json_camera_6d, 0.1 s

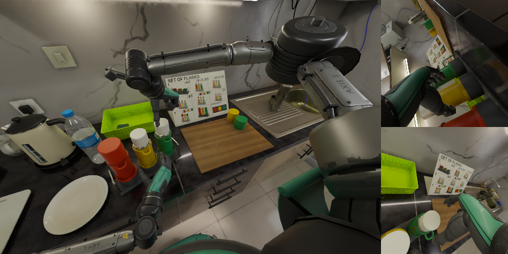R -100 -47 483, -2 74 67, 31 -63 71, 90, tips 15 -6 124, 24 99 126, 6 99 125, -10 40 66, -21 40 59. L -150 151 500, -64 -39 67, -77 42 -49, 76, tips 15 -1 124, 21 -92 125, 4 -92 126, -13 -92 122, -28 -93 108. Base. Head -23 40. Camera 550, 1 -74 -67
{"right": {"position": [-0.100, -0.047, 0.483], "rotation": [-0.951, -0.219, 0.217, 0.308, -0.631, 0.712], "gripper": 0.090, "thumb": [0.015, -0.006, 0.124], "index": [0.024, 0.099, 0.126], "middle": [0.006, 0.099, 0.125], "ring": [-0.010, 0.040, 0.066], "little": [-0.021, 0.040, 0.059]}, "left": {"position": [-0.150, 0.151, 0.500], "rotation": [0.089, 0.824, 0.559, -0.766, 0.415, -0.490], "gripper": 0.076, "thumb": [0.015, -0.001, 0.124], "index": [0.021, -0.092, 0.125], "middle": [0.004, -0.092, 0.126], "ring": [-0.013, -0.092, 0.122], "little": [-0.028, -0.093, 0.108]}, "base": [0.000, 0.000, 0.000], "head": [-0.396, 0.699]}

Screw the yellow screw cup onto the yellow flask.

{"right": {"position": [-0.056, -0.060, 0.516], "rotation": [-0.953, -0.215, 0.214, 0.303, -0.638, 0.708], "gripper": 0.090, "thumb": [0.015, -0.006, 0.124], "index": [0.024, 0.098, 0.126], "middle": [0.007, 0.100, 0.125], "ring": [-0.010, 0.040, 0.066], "little": [-0.021, 0.040, 0.059]}, "left": {"position": [-0.153, 0.147, 0.505], "rotation": [0.094, 0.823, 0.560, -0.769, 0.417, -0.485], "gripper": 0.075, "thumb": [0.015, -0.001, 0.124], "index": [0.021, -0.092, 0.125], "middle": [0.004, -0.092, 0.126], "ring": [-0.013, -0.092, 0.122], "little": [-0.028, -0.093, 0.108]}, "base": [0.000, 0.000, 0.000], "head": [-0.397, 0.699]}
